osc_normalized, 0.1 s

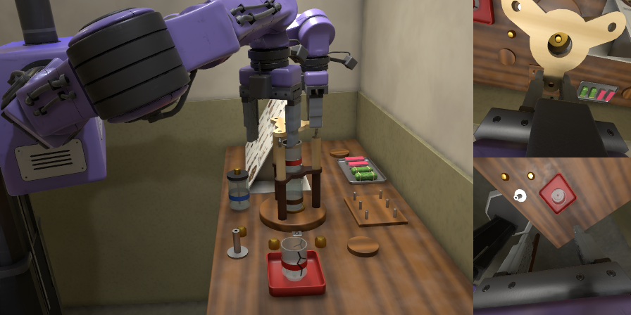R 422 -260 312, 0 0 -100, 67 -75 0, 68. L 617 -39 257, 0 0 -100, 31 95 0, 29. Camera 173 -906 541, 25 90 -36, 95 -29 -7

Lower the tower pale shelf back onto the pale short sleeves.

[0.000, 0.000, 0.000, 0.000, 0.000, 0.000, -0.44, -0.001, 0.001, -0.013, 0.000, 0.000, 0.000, 0.68]
